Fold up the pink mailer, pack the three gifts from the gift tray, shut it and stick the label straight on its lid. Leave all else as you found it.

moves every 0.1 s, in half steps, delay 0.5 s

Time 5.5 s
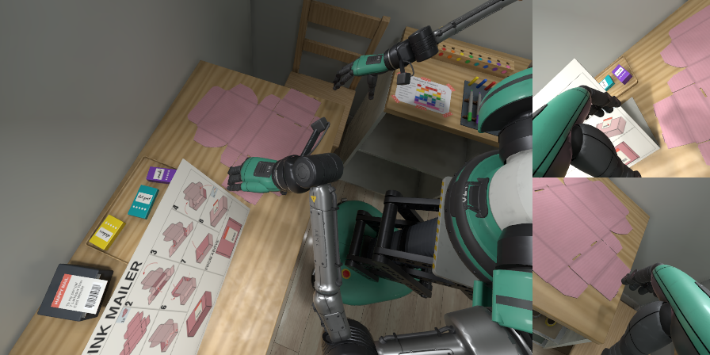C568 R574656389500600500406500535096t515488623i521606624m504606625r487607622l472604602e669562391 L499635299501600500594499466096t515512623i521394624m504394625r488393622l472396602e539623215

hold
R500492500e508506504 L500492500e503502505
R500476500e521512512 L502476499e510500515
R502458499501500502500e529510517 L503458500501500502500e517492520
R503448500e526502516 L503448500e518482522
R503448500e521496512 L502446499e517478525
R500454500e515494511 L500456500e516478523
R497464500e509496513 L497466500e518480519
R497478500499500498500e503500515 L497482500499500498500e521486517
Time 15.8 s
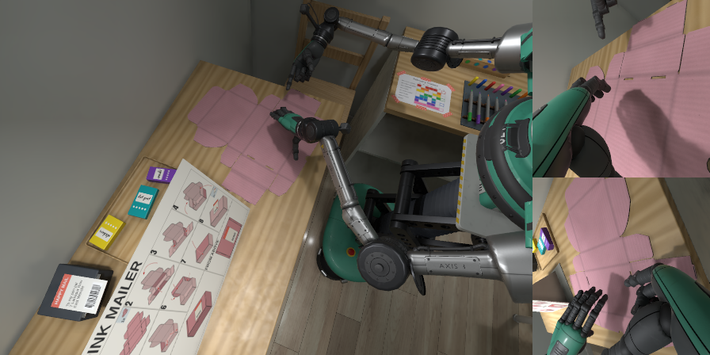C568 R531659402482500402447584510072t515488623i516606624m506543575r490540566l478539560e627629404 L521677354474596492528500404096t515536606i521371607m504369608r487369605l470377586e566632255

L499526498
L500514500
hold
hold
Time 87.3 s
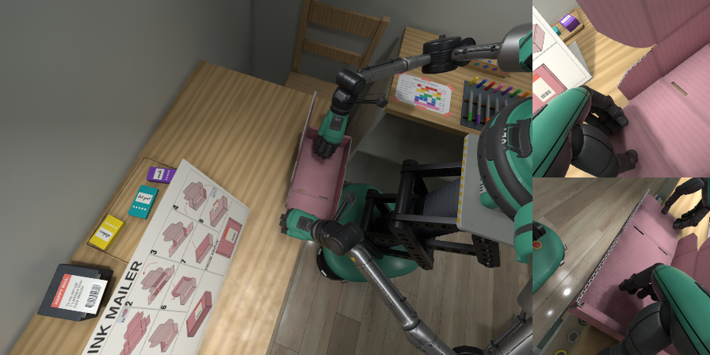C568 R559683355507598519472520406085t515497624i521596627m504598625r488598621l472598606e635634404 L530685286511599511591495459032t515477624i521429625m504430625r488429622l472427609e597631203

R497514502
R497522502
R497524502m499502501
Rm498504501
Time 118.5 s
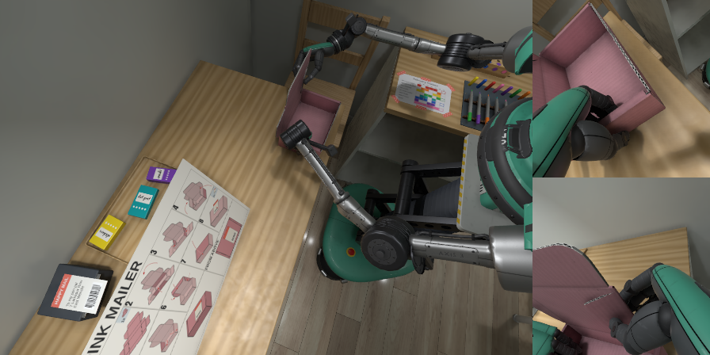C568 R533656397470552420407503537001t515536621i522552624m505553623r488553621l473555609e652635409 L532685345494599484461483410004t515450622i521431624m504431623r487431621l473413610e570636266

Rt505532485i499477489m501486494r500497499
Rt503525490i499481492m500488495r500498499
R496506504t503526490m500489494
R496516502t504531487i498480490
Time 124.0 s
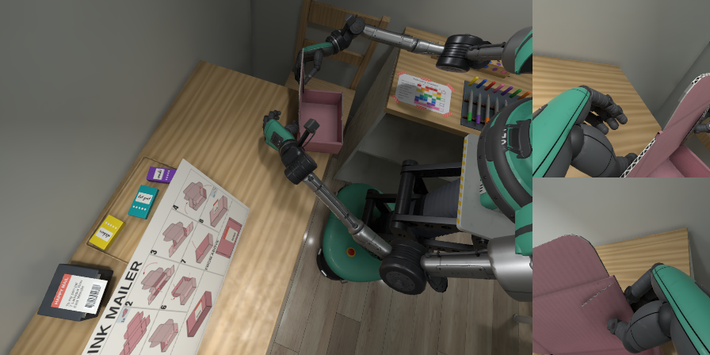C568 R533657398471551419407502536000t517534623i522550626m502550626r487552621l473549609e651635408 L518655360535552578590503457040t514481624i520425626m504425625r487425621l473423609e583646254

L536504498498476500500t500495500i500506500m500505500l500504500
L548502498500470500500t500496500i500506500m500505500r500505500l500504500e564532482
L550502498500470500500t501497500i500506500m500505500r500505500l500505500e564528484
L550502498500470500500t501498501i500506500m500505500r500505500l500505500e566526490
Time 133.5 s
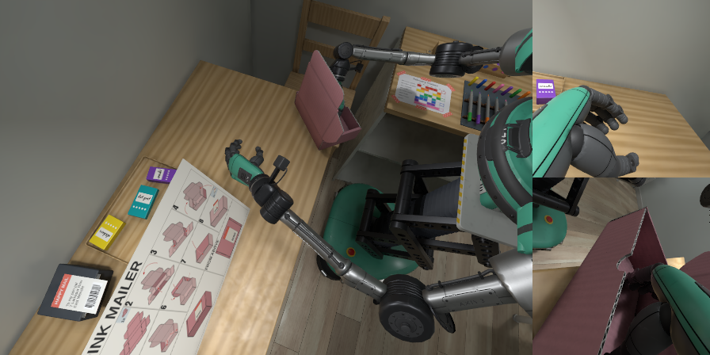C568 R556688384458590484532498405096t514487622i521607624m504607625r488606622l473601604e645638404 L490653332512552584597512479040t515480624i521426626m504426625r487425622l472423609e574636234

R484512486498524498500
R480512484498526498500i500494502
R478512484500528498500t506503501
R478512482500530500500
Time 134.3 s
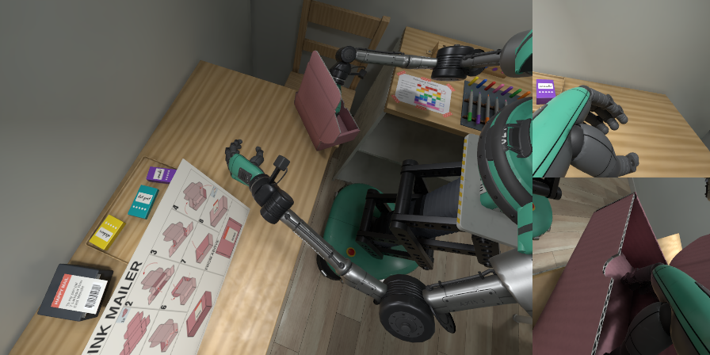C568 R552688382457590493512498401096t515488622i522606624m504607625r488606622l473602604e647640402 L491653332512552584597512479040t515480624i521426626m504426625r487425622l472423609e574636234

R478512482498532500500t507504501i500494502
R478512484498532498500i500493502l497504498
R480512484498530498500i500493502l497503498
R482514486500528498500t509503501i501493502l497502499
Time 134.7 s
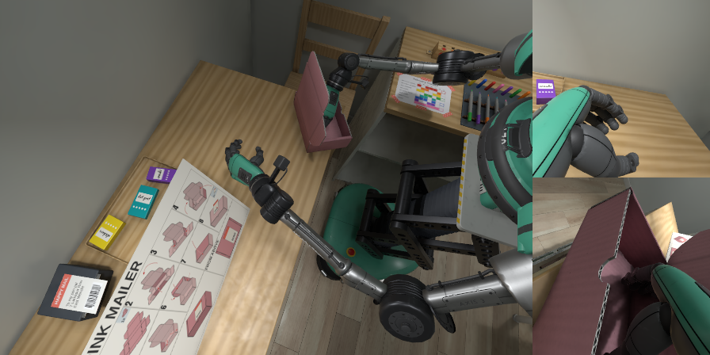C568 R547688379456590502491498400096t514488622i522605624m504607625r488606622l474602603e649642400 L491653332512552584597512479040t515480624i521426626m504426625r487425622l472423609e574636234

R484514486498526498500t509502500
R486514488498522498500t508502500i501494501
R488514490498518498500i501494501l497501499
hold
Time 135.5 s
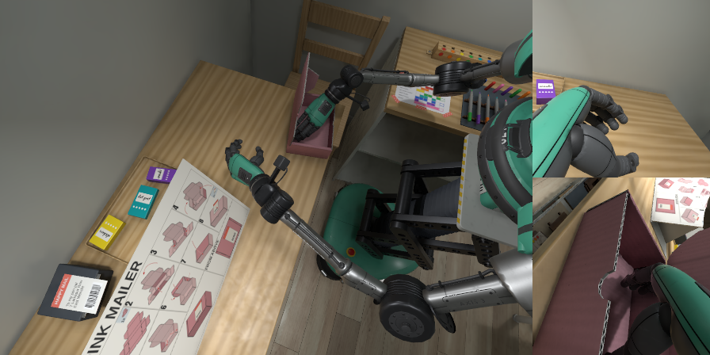C568 R540688373460590518454498411096t514489622i520601625m504607625r488606622l472605602e650647393 L491653332512552584597512479040t515480624i521426626m504426625r487425622l472423609e574636234

Rt504503500l498499501
Ri503494501l498500501
Ri503495501l498499501
hold
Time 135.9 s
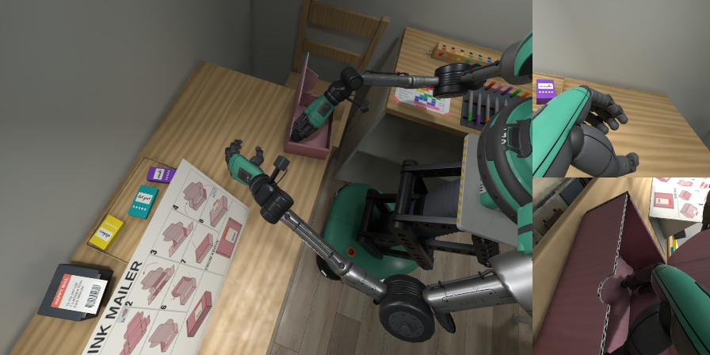C568 R539688373460589520452498413096t515489623i520600626m504607625r488606622l472605601e650647392 L491653332512552584597512479040t515480624i521426626m504426625r487425622l472423609e574636234

Rl498498501
Ri503495501l498497501
hold
Rl498499501
Rl498501500
Ri503494502l499498501
Rl499497502
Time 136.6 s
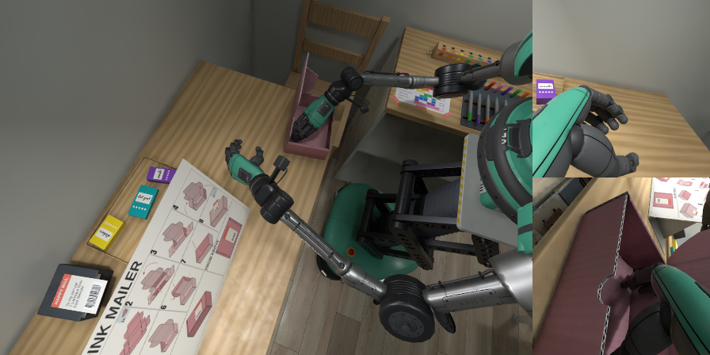C568 R539688373460589520451497413096t515489622i520599626m504607625r488606622l472604602e650647392 L491653332512552584597512479040t515480624i521426626m504426625r487425622l472423609e574636234

Rl499496502
R502516502i504494501l499496502
Ri504495501l499498501
R502514502i504496501l499499500
hold
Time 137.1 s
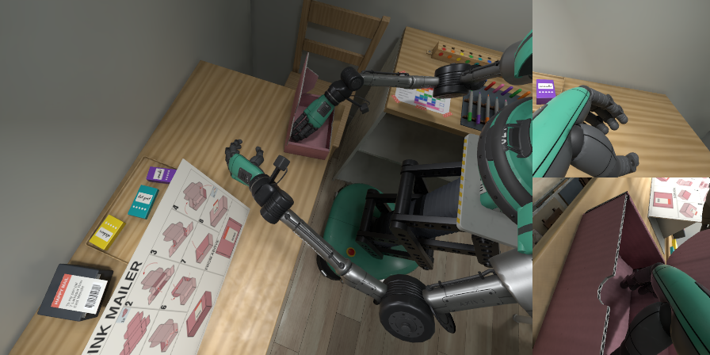C568 R539688373460589520451497413096t515490622i520599626m504607625r488606622l472602603e650647392 L491653332512552584597512479040t515480624i521426626m504426625r487425622l472423609e574636234

Ri503496501
Rl500499501
R500514502500502498500i503497501
R498514502500508498500l500498501
R496512502500514498500
R492512502500518496500i502498500
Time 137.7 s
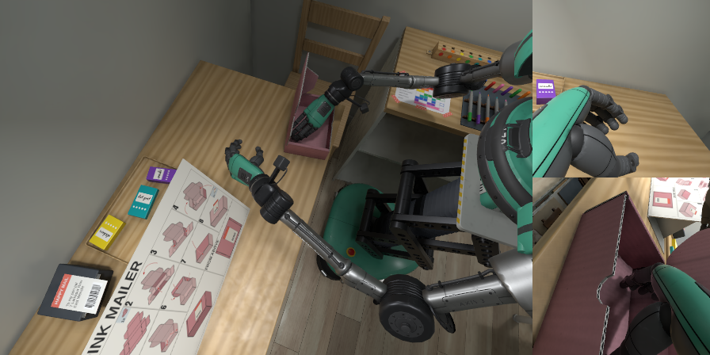C568 R539687373460589520451497413096t515490622i521599626m504607625r488606622l472598605e650647392 L490653332512552584597512479040t515480624i521426626m504426625r487425622l472423609e574636234

R490512504500522496500i501499500l499500500
R492512504500524498500i500499500
R494512506500522498500
R494510506500518498500i499498500
R496510506502514498500
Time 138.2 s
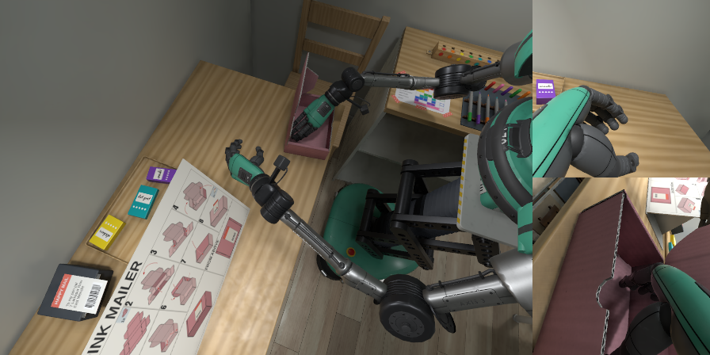C568 R539687373461589521447497415096t514491622i523600626m504607625r488606622l474597606e650648391 L491653332512552584597512479040t515480624i521426626m504426625r487425622l472423609e574636234

hold
R500510502500504498500i499496501
Ri499495502r499501500
Ri499494502l499500500
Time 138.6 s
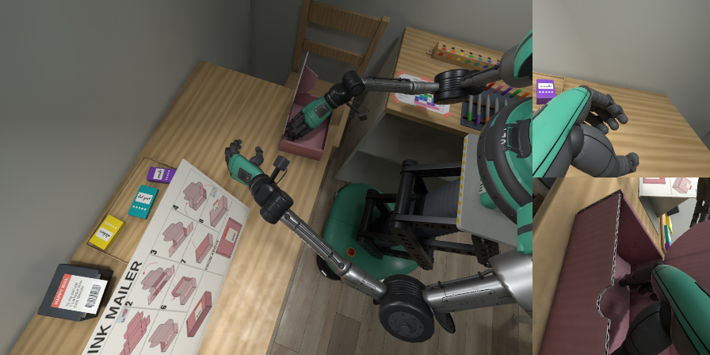C568 R537687373464590526435497424096t513492622i523601626m504607625r488607621l474597605e650649388 L490653332512552584597512479040t515480624i521426626m504426625r487425622l472423609e574636234

Ri500495501
hold
Ri500497500
Rr499501500
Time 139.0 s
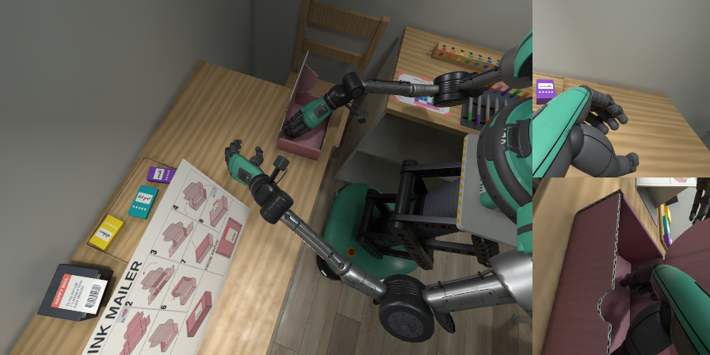C568 R536687374466590529431497427096t514492622i521601625m504607625r488607621l474597605e650650386 L490653332512552584597512479040t515480624i521426626m504426625r487425622l472423609e574636234

hold
Ri501495502
R500510504
Ri501495501
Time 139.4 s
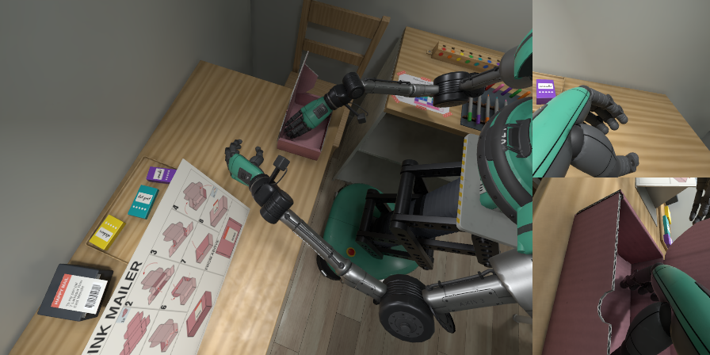C568 R536688373466590529431497427096t513492622i520600626m504607625r488606622l473597605e650650386 L490653332512552584597512479040t515480624i521426626m504426625r487425622l472423609e574636234

hold
Ri501497500
hold
Rr498502499
Ri502495502
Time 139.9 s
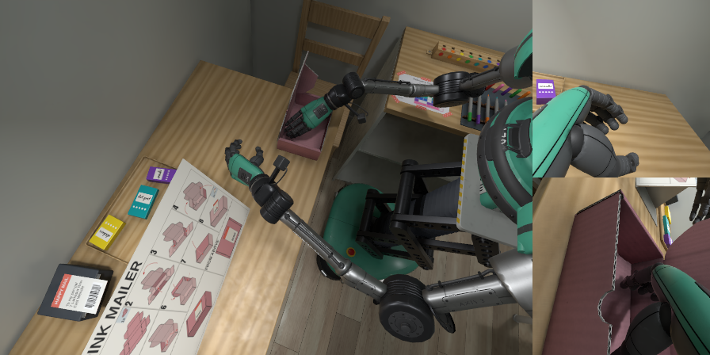C568 R537688374466590529431497427096t513492622i520599626m504607625r488607622l473597605e650650386 L490653332512552584597512479040t515480624i521426626m504426625r487425622l472423609e574636234

Ri502494502
hold
Ri502495501
Ri502496501
Rr498502500
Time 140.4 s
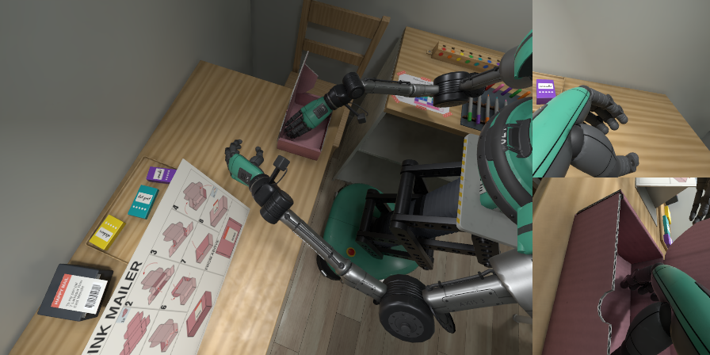C568 R536688374466590529431497427096t513492622i520599625m504607625r488606622l473597605e650650386 L490653332512552584597512479040t515480624i521426626m504426625r487425622l472423609e574636234

Ri502497501
Ri502497500l500499500
Ri502498500
Ri502499500l500503499
Rl499506498
Ri502498501
Ri502497501l499504498
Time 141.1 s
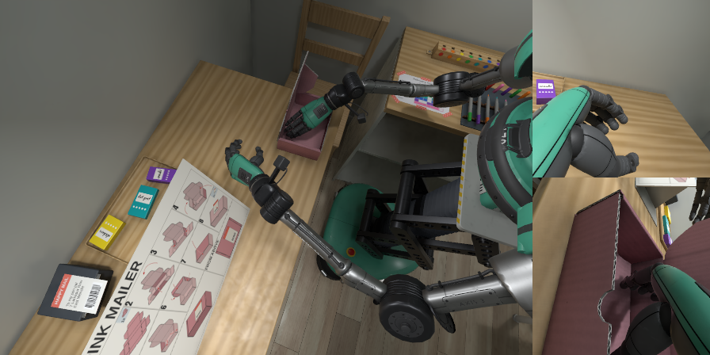C568 R537687374466590529431497428096t514492622i521599626m504607625r488607622l473597605e650650386 L491653332512552584597512479040t515480624i521426626m504426625r487425622l472423609e574636234

Rr497501499l498505498
Rl497506497
hold
Rl497505497
Rr498501500l496504497
hold
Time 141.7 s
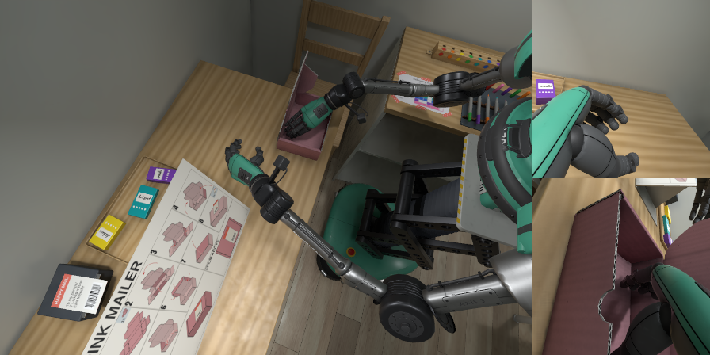C568 R537687374466589529431497428096t514492622i521600626m504607625r488607622l474601604e650650386 L491653332512552584597512479040t515480624i521426626m504426625r487425622l472423609e574636234

hold
R500516502l496504498
R500524502r499501500
R500528502l495504498
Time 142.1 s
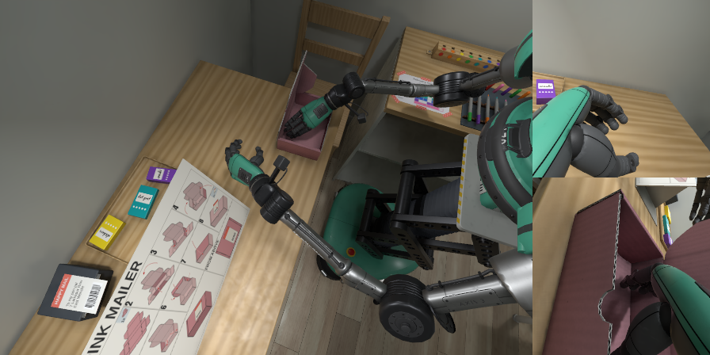C568 R537687374466590529431497428096t513492622i521600626m504607625r487607621l473604602e650650386 L491653332512552584597512479040t515480624i521426626m504426625r487425622l472423609e574636234

R498528504
R498528504r500500501
Ri504498501r501500500
Rt507500501
Ri504498500r501499500
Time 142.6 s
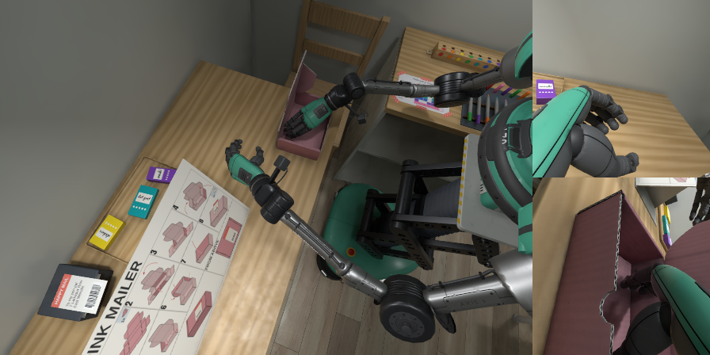C568 R537688373466589529431497428096t512492622i520599626m504607625r486607621l472605602e650650386 L491653332512552584597512479040t515480624i521426626m504426625r487425622l472423609e574636234

Rt508500501i505499500l496502499
R498530506i505501500
hold
Rt508500500
Ri505501499
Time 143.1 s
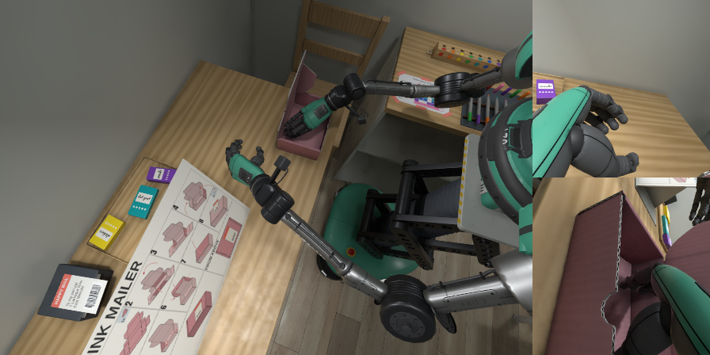C568 R537688373465589529431497428096t512492622i520599626m504607625r487607622l472605602e650650386 L491653332512552584597512479040t515480624i521426626m504426625r487425622l472423609e574636234

Ri506502499
Ri506503499l496501499
Ri506501500
hold
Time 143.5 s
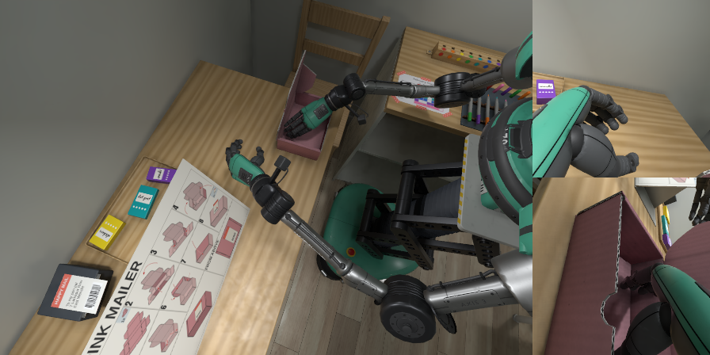C568 R537688373465589529431497428096t512492623i520598626m504607625r487607622l472605602e650650386 L491653332512552584597512479040t515480624i521426626m504426625r487425622l472423609e574636234

Ri506500500l496500500
hold
Ri506499501
Rl496498501
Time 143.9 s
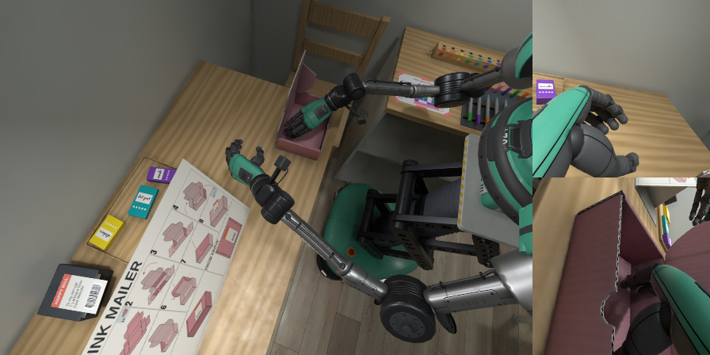C568 R537688373465589529431497428096t512491622i520599626m504607625r487607622l472605602e650650386 L491653332512552584597512479040t515480624i521426626m504426625r487425622l472423609e574636234

Ri505498501
Ri505499500l496496502
Ri505500500l496495503
Rl496494504 L502506506500498498500
Rl497494504 L524508514498490492500
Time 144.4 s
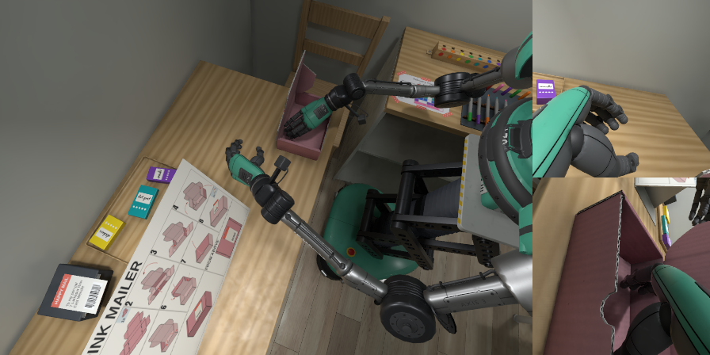C568 R536688373465589529431497428096t513491622i521599626m504607625r487607622l472605601e650650386 L491653332512552584597512479040t515480624i521426626m504426625r487425622l472423609e574636234

Ri506501500l497494503 L542510526498484486500
Rl497493503 L544506540498486490500
L540504544
Rl497497501 L542506524500500498500
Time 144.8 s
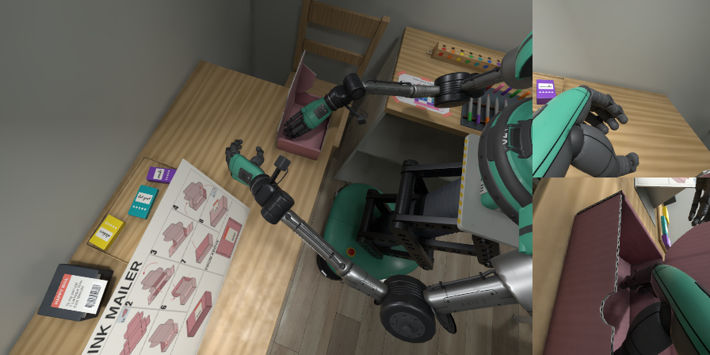C568 R536688373465589529431496428096t513491622i521598626m504607625r487607622l472602603e650650386 L491653332512552584597512479040t515480624i521426626m504426625r487425622l472423609e574636234

Ri505502499 L546510502
Rl498499500 L548512494500506500500
R500530504l498500500 L550512500500508500500t500502500
Ri505501500r499501499 L548512508500510498500t500504500
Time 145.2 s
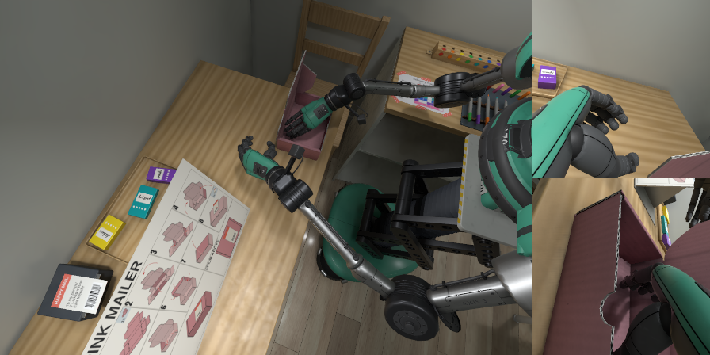C568 R536688373465589529431496428096t513491622i521599626m504607625r488607622l471595606e650650386 L500654338508553585599505488040t515480624i521426626m504426625r487425622l472423609e579640234

L544512520500512498500
Ri504500500 L538508532500514500500t501506501
Ri504499501l498501500 L530504540500516500500t501507501
L518500548500516500500t502507501
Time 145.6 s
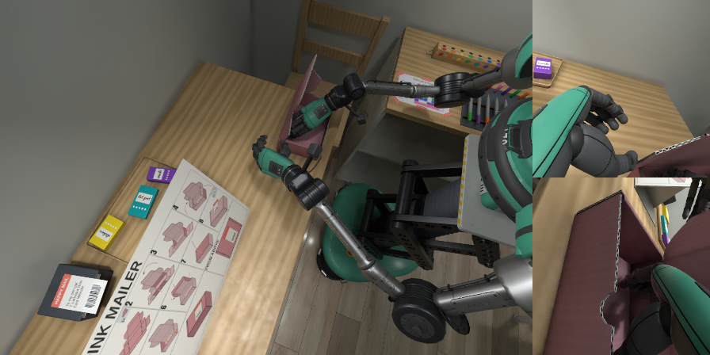C568 R536688373465589529431496428096t513491622i521599626m504607625r488606622l472593607e650650386 L510655338509553585599506485036t514477624i521426626m504426625r487425622l472423609e585644232

Rt506501501r499502500 L506498554500512498500t502506501
Ri504499500l499501499 L494496556500510498500t501500500
Ri504501500 L484494554500508500500t499497500
Ri504502499l500502499 L468496542i500501500
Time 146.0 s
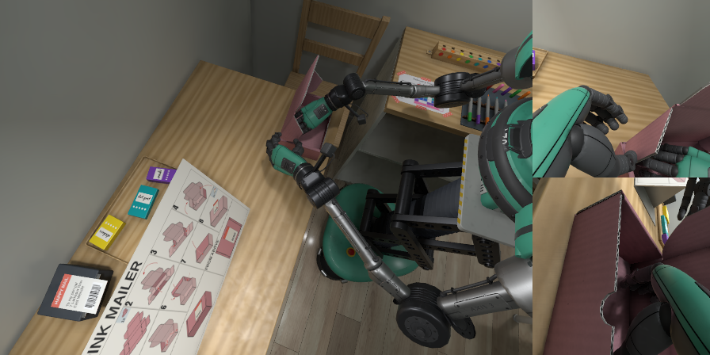C568 R536688373465589529431496428096t513491622i521599626m504607625r488606621l472593607e650650386 L520657342517552583597506477037t514478624i521426626m504426625r487425622l472423609e587644230

Ri504502499r498502500 L462496528
Rt507500500i504503499l501501500 L474498514
Rt507501500i504505498l501500500
Ri504506498l501505498 L494504502
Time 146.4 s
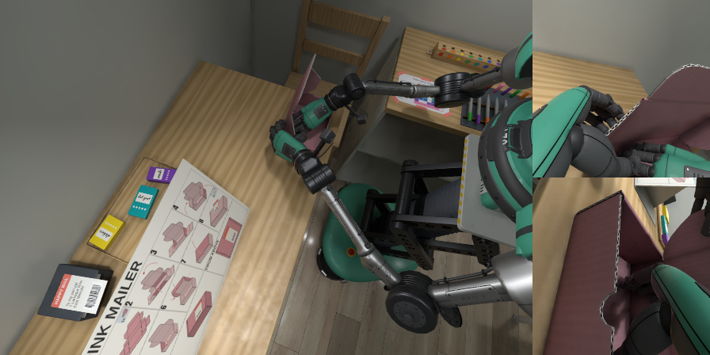C568 R536688373465589529431496428096t513491622i521599626m504607625r488606622l472593607e650650386 L522656353525552582595505468043t516484625i521425626m504425625r487425622l472423609e583644237

Ri504508497l500507498
Ri504508497
R500528504i504509497l499503499
Rt507501501i504510496l499503499
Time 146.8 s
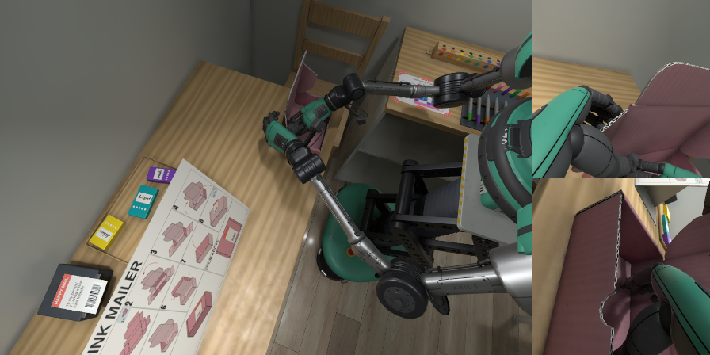C568 R536688373466589530431497428096t512491622i521599626m504607625r488606622l473595606e650650386 L517655358525552582594506468040t515481625i521426626m504426625r487425622l472423609e578642243

Ri504510496r498501500l498504498 L494506504t500500499
Ri504508497l498505497 L494508506
Ri504508497 L494506506
Ri503507497l498504498
Rr499501499
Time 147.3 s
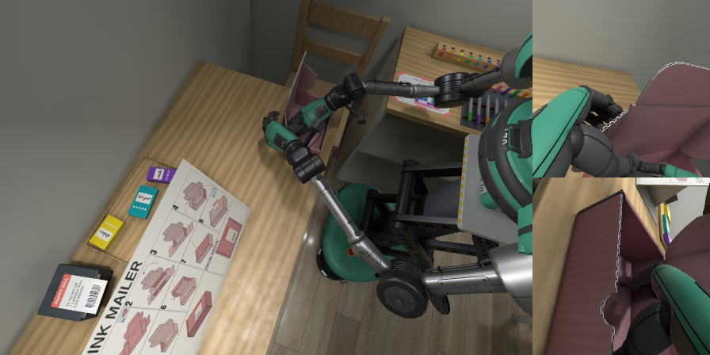C568 R537688373466589530431497428096t512492622i521601626m504607625r488607622l473601604e650650386 L517655358525552582594506468040t515481625i521426626m504426625r487425622l472423609e578642243

R498528506l497503498
Ri501503499l497503498
Rl497502499 Lt500500501
Rt509501501i501502499
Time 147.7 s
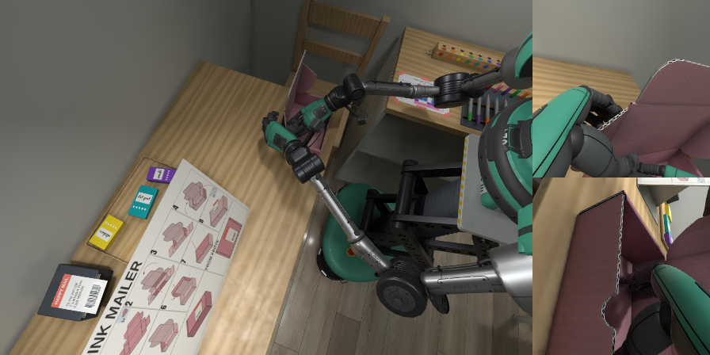C568 R537688373466589530430498428096t511492622i523607624m504607625r487607622l473604603e650650385 L517655358525552582595506468040t515481624i521426626m504426625r487425622l472423609e578642244

Rr501500500
Ri501500500
Rr501499500
Rt510501501i500499501
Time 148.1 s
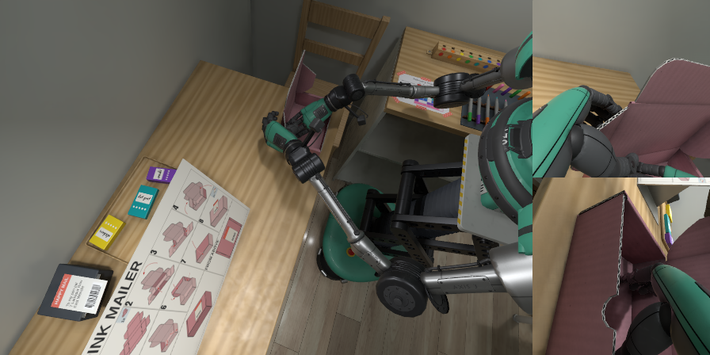C568 R537688373466589531430499428096t511491622i523608623m504607625r486607621l473605602e650650385 L517655358525552582594506468040t515481624i521426626m504426625r487425622l472423609e578642244

Ri500498501
hold
Ri500498501l497502499
Ri500497501
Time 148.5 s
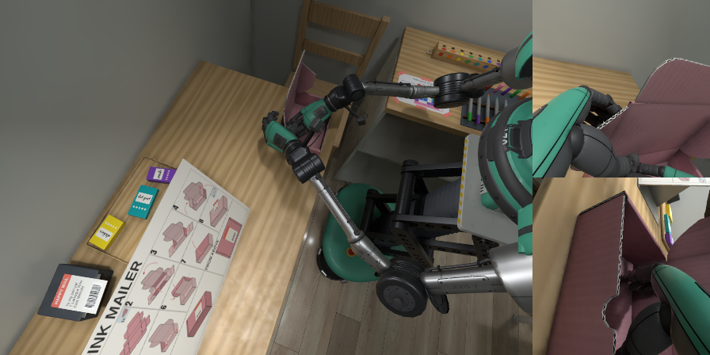C568 R537688373466589531431499428096t511491622i522609623m504607625r487608621l472605602e650650385 L517655358525552582594506468040t515481625i521426626m504426625r487425622l472423609e578642244

hold
Rt511501501i501496501
Rl497502498
Ri501495502
hold
Ri501494502
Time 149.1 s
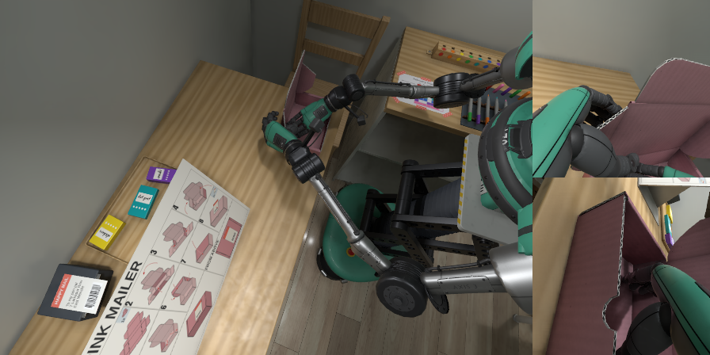C568 R537688373466589530431499428096t510491622i521608623m504607625r487607621l472604602e650650385 L517655358525552582594506468040t515481625i521426626m504426625r487425622l472423609e578642244

Ri501493502
hold
Ri501492502
Rt511502501i501491503l496504497
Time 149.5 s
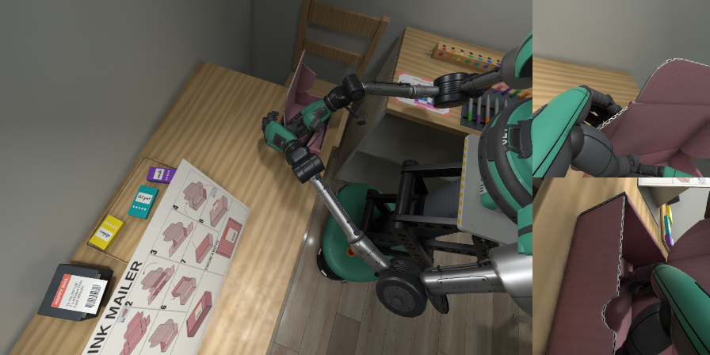C568 R536688373466589530431498428096t511490622i521608623m504607625r487607621l472604603e649650385 L517655358525552582594506468040t515481625i521426626m504426625r487425622l472423609e578642244

Ri501490503
Ri501488504l496505497
Ri501487504
Ri501486504
Ri501487503l496505497
hold
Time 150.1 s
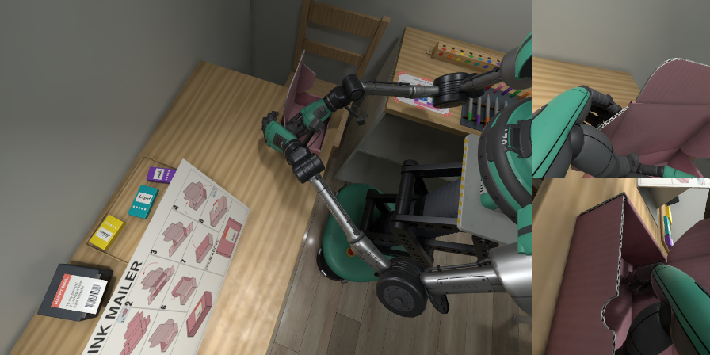C568 R536688373466589530431498427096t511490622i521607623m504607625r487607621l472603603e649650386 L517655358525552582595506468040t515481625i521426626m504426625r487425622l472423609e578642244

hold
hold
Ri501487503
hold
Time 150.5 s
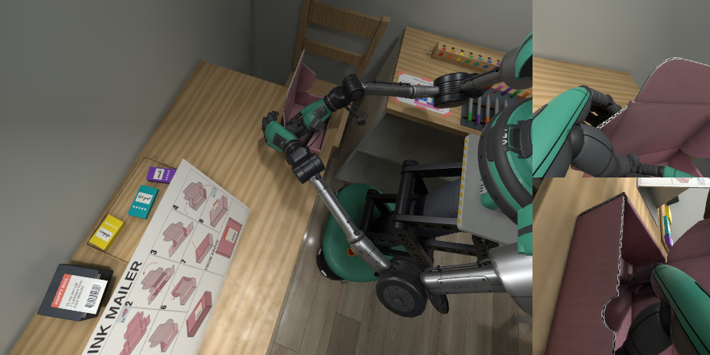C568 R536688373466589530431498427096t511490622i521605624m504607625r487607621l472604602e650650386 L517655358525552582594506468040t515481625i521426626m504426625r487425622l472423609e578642244

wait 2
Rl496503498
hold
Ri502487503l496502498
R502530512l496503497
Rl496505497
Rl497501499
Ri503487503l497499501
Rl497497501
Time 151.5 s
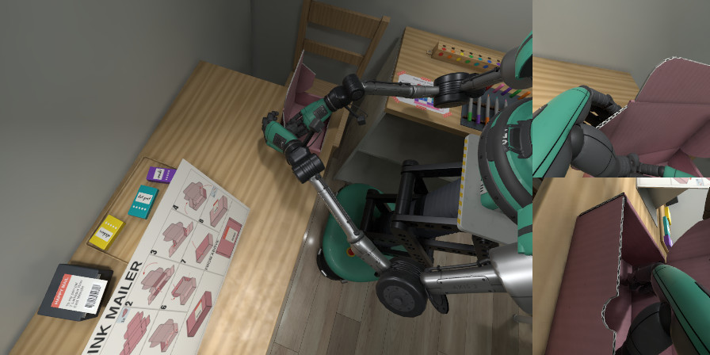C568 R536688373465589529431497427096t511489622i520604624m504607625r487607621l472605601e650650386 L517655358525552582594506468040t515481625i521426626m504426625r487425622l472423609e578642244

Rl497496502
Rl497495503
Rl497495503
Rl497498502
Rl498494504
Rl498494503
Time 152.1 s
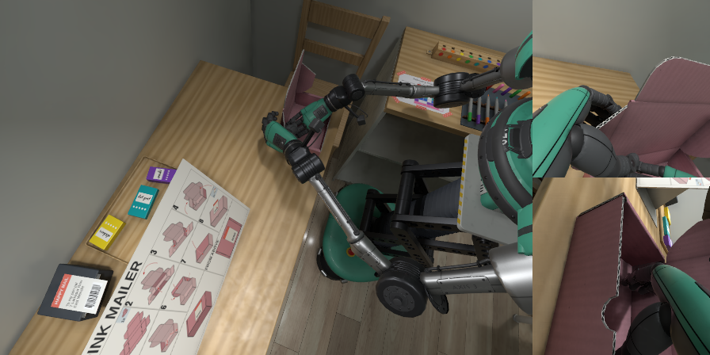C568 R536688373465589529431497427096t511489622i521604624m504607625r487607621l472605601e650650386 L517655358525552582594506468040t515481625i521426626m504426625r487425622l472423609e578642244

Rl498492504
Rt510502500l498493503
R502530510l498495502
hold
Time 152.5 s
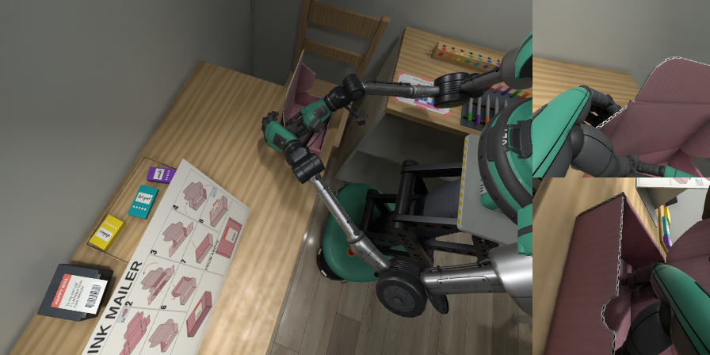C568 R536688373465589529431497427096t511489622i521604624m504607625r487607621l471602603e650650386 L517655358525552582594506468040t515481625i521426626m504426625r487425622l472423609e578642244

Rt509503501l499500500
Rt508504502 L496504502
Rl500502499 L492502484500502498500
Rl501503499 L488502458e494488458
